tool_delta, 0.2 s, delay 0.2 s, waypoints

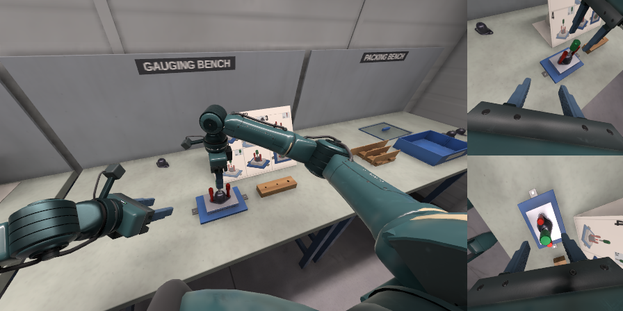R -51 372 378, 0 100 1, -20 -1 98, 63. L -200 357 252, 30 70 65, 90 1 -43, 56. Base. Camera 1373, 0 60 80, 100 0 0

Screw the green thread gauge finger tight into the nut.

R491480468500500471547 L500500500499500500500 B501500500
